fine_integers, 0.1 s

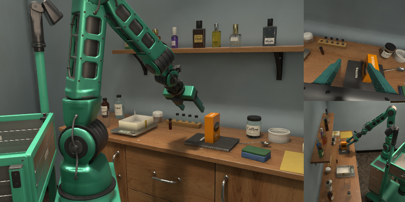R 715 239 166, 56 56 -61, 72 -70 1, 83. Camera 301 -939 456, 19 96 -20, 98 -20 -4
71482,23866,16582,-23485,-9929,-11601,8339

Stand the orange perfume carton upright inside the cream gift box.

75116,19916,16710,-23425,-9901,-11684,8339
